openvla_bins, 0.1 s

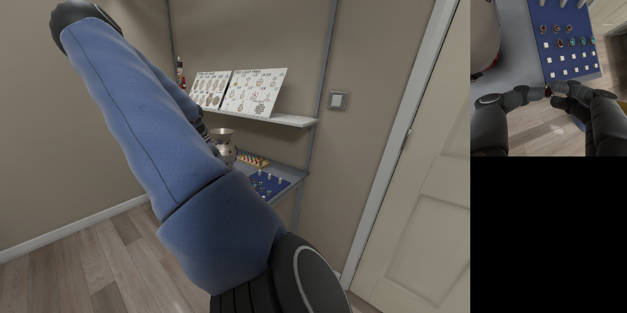R -68 81 937, 44 85 30, 47 7 -88, 9, tips 0 -18 159, 15 12 160, -15 14 160. Base. Head -72 22. Camera 1283, 0 -92 -38

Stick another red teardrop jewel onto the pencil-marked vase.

107 120 134 134 141 116 0 128 128 128 128 128 128 128 128 128 128 128 128 128 128
